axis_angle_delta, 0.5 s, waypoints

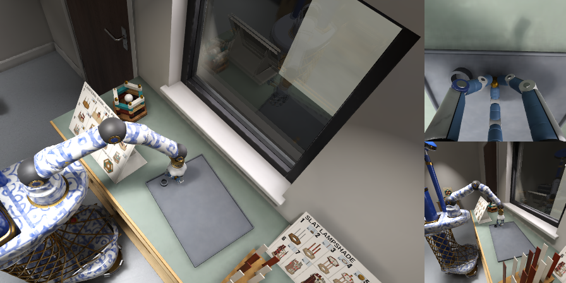R 550 -249 23, 0 0 -100, 78 -63 0, 12, tips 0 -14 146, 11 7 146, -13 7 146. Base. Camera 58 -717 1423, 47 30 -83, 71 -69 15

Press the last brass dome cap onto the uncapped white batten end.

position: 0.0 0.6 2.1; rotation: -1.00 -0.04 0.05 0.4; gripper: 0.0; thumb: 0.0 0.6 -0.3; index: -0.7 -0.5 -0.3; middle: 0.8 -0.4 -0.5
base: 0.0 0.0 0.0
